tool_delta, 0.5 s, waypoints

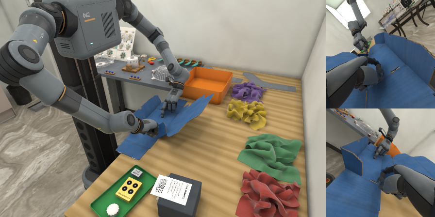R -88 607 678, 9 99 11, 65 -14 75, 0, tips 35 77 94, 30 110 121, 6 41 65, -13 38 59. L 9 638 919, -8 99 -14, 44 16 88, 0, tips 35 -77 95, 30 -110 120, 6 -40 65, -13 -38 59. Base. Camera 639, -2 55 83, 100 4 0

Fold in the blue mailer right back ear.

R510438470501500500500t500501500i500500499m500500500r500500501 L501507509496500500500t500500500i498515505m500500501r500500501 B500500500
